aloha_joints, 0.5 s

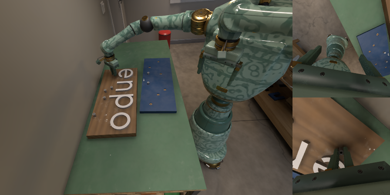R joints 78 75 -98 49 128 -80 -5, 382 -686 56, 2 1 -100, -1 -100 -1, 14. L joints 125 11 -95 104 -93 102 -122, 348 -17 333, 0 0 -100, 0 -100 0, 110. Torso joints 381. Base. Camera 842 97 698, -48 -49 -73, -66 75 -6
[2.182, 0.189, -1.654, 1.809, -1.618, 1.780, -2.121, 1.00, 1.357, 1.313, -1.716, 0.863, 2.226, -1.396, -0.089, 0.13, 0.381, 0.000, 0.000, 0.000]

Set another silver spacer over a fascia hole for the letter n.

[2.182, 0.190, -1.653, 1.810, -1.618, 1.780, -2.120, 1.00, 1.435, 1.399, -1.688, 0.995, 2.181, -1.490, 0.012, 0.00, 0.381, 0.000, 0.000, 0.000]
